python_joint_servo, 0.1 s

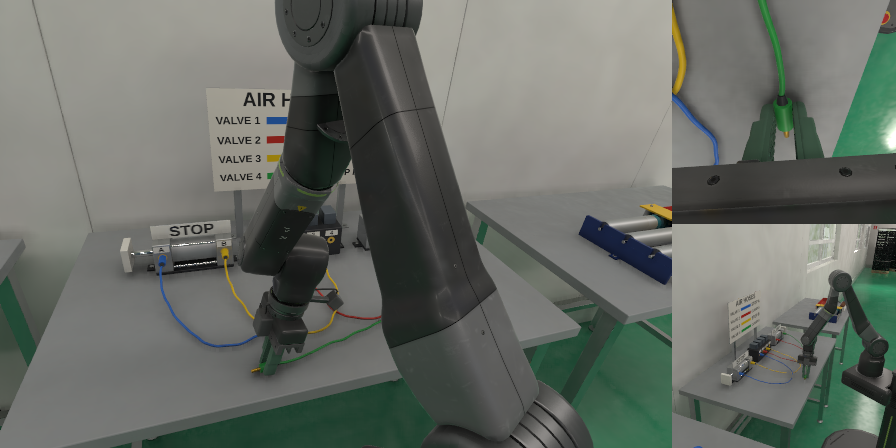R joints -53 42 107 29 30 -97, 295 307 866, -15 21 -97, -82 -57 0, 15. Torso joints 498. Base. Camera -175 147 1423, 87 11 -47, 16 -98 7
arm.servo_j([-0.921, 0.730, 1.862, 0.511, 0.524, -1.697])
arm.gripper.move(0.015)
torso.move(0.498)
base.move(0.000, 0.000, 0.000)

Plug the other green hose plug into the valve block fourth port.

arm.servo_j([-0.913, 0.691, 1.864, 0.482, 0.550, -1.633])
arm.gripper.move(0.000)
